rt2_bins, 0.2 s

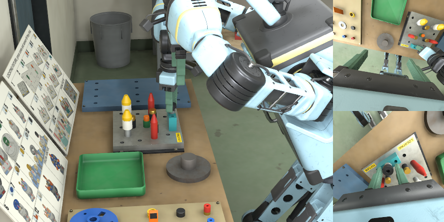R 399 -41 77, 1 0 -100, 36 93 0, 36. L 401 163 281, 0 0 -100, 0 -100 0, 110. Base. Camera 541 1476 855, -7 -88 -46, -100 9 0

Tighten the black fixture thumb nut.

0 128 128 128 128 128 209 172 128 128 128 128 128 128 0 128 128 128
